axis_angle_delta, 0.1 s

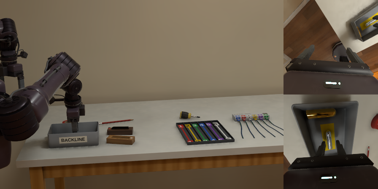R 619 102 46, 16 14 -98, 75 62 21, 35. L 510 343 206, 0 0 -100, 0 -100 0, 110. Camera -708 -1218 654, 78 57 -24, 58 -81 -4

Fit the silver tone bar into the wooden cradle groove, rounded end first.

right position: -0.1 0.0 -1.1; rotation: 0.12 -0.22 -0.97 0.1
left position: 0.0 0.0 0.0; rotation: 0.61 -0.76 0.22 0.1
